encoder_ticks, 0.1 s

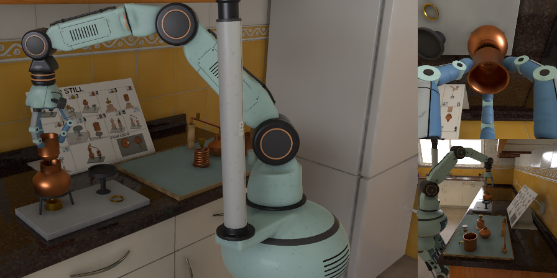R joints -44 32 69 -5 74 -15, 428 397 219, 0 -1 -100, 51 86 0, 48, tips 0 -31 146, 29 17 146, -27 17 146. Torso joints 302. Base. Camera -725 958 630, 67 -68 -31, -70 -71 3
1552,2413,2839,1996,2894,1878,48,0,-31,146,29,17,146,-27,17,146,302,0,0,2048

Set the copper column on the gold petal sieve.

1553,2411,2843,1998,2889,1877,33,0,-19,142,12,7,140,-11,9,140,302,0,0,2048
